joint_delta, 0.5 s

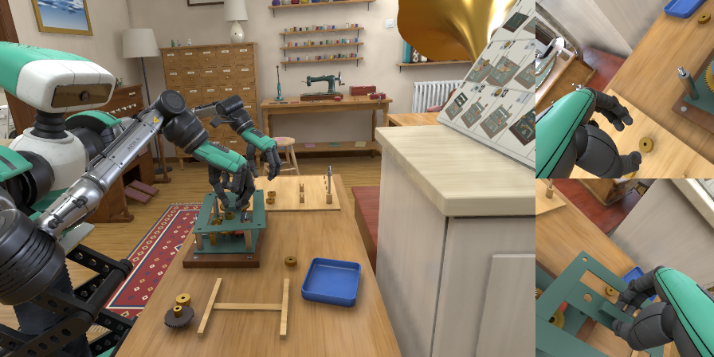R joints 103 46 -61 114 66 -95 53, 556 -122 154, 0 -1 -100, 99 12 0, 8, tips 15 35 124, 23 59 125, 5 59 125, -10 42 56, -22 42 51. L joints 113 62 -82 108 81 -66 24, 592 193 104, 2 0 -100, -91 42 -2, 36, tips 15 -21 124, 24 -72 125, 7 -72 126, -10 -40 66, -21 -39 59. Torso joints 114. Base. Camera 690 -790 435, -8 94 -33, 100 7 -6

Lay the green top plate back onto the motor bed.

R538361473481465413635492t502523491i498489496m500488494r500500501l500500500 L438543497445528557381501t500500500i500500500m500500500r500500500l500500500 B500500500
